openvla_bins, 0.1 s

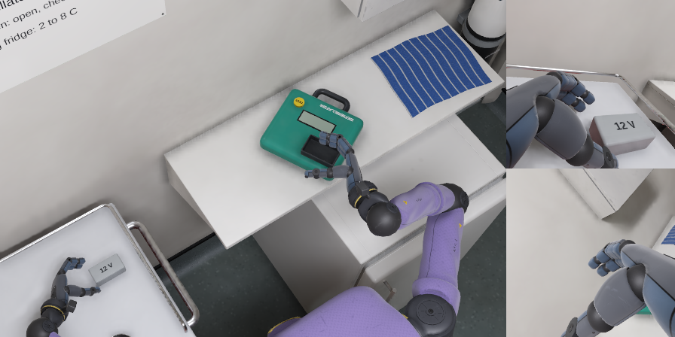R 141 -27 1535, -93 -26 27, 37 -77 51, 83, tips 17 -11 104, 26 92 107, 7 92 107. L -421 275 1787, 64 -13 75, 57 74 -36, 69, tips 17 2 106, 26 -83 107, 7 -83 107. Camera 2676, 3 -47 -88

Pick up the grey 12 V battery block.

128 128 128 128 128 128 255 128 128 128 128 128 128 128 128 128 133 128 133 128 128 128 216 128 128 128 128 128 128 128 128 128
